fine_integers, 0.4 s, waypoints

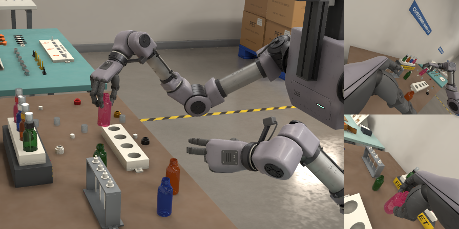R 635 -328 192, 8 10 -99, 86 50 12, 34, tips 15 22 124, 23 71 125, 5 71 125, -12 43 56, -28 41 51. L 501 203 251, -26 -90 -34, -96 27 0, 96, tips 15 12 123, 26 -105 124, 5 -106 125, -11 -40 66, -27 -38 60. Base. Camera 1087 1306 787, -36 -86 -35, -93 37 5
63464,-32842,19185,15494,27013,2000,3410,1488,2196,12419,2262,7089,12543,500,7122,12516,-1181,4325,5575,-2783,4059,5092,50116,20324,25070,12169,-16081,8498,9600,1502,1227,12299,2592,-10546,12442,500,-10623,12529,-1128,-3995,6638,-2702,-3756,5997,0,0,0

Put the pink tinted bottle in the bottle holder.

56167,-46510,13492,15414,26923,3246,2009,1688,3596,12119,2167,6434,12422,500,6360,12301,-1173,4333,5577,-2765,4069,5093,50077,20276,25042,12163,-16076,8496,9600,1500,1197,12309,2592,-10542,12444,500,-10618,12530,-1118,-3997,6629,-2671,-3764,5988,12,3,1
